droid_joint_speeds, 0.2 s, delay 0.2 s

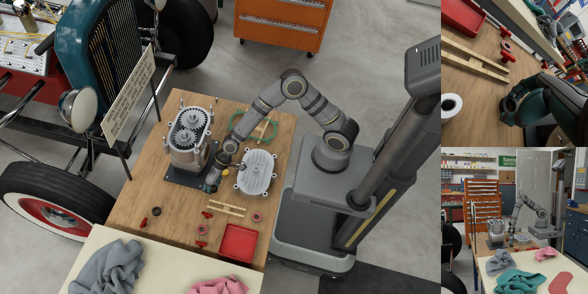R joints 15 47 39 107 6 9 -59, 483 211 737, -1 0 -100, 50 87 0, 30, tips 13 18 105, 20 60 105, 5 60 105. Torso joints 460. Base. Camera 273 860 2028, 15 -54 -83, -96 -28 1

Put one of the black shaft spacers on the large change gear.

[0.28, -0.64, 0.26, 0.15, 0.18, 0.41, 0.20, 0.82, 0.000, 0.007, -0.001, 0.000, 0.000, 0.000, 0.000, 0.000, 0.000, 0.000, 0.000, 0.000, 0.00]
